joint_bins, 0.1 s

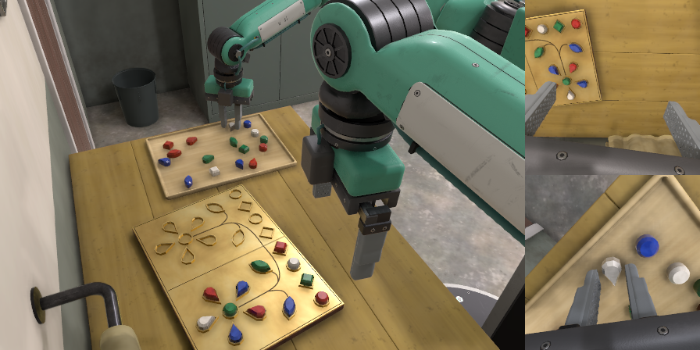R joints 107 70 -124 94 -85 72 136, 558 -517 827, 0 0 -100, -91 42 0, 26. L joints 113 34 -89 101 -68 100 -111, 536 127 1115, 0 0 -100, 0 100 0, 110. Torso joints 557. Camera 692 427 1465, -17 -74 -65, -97 22 0

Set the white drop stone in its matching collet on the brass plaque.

128 128 128 128 128 128 128 53 128 128 128 128 128 128 128 255 128
